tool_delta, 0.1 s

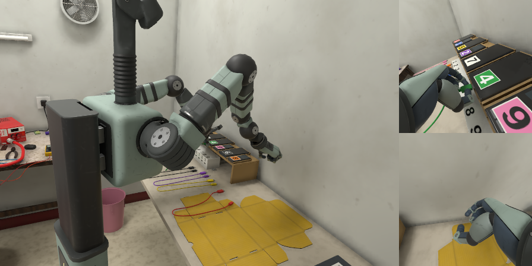R 324 445 991, 11 87 48, 97 0 -23, 14, tips 14 21 90, 14 58 92, 5 36 62, -9 34 55. L 80 538 1336, 40 86 31, 53 6 -85, 1, tips 12 -29 91, 16 -48 94, 6 -38 52, -9 -37 46. Base. Camera 647, 3 33 94, 100 -8 0

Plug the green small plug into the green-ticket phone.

R500500500500500500501t500500500i500500500m500500500r500500500 L500500500500500500499t504486493i503517489m500499500r500500500 B500500500
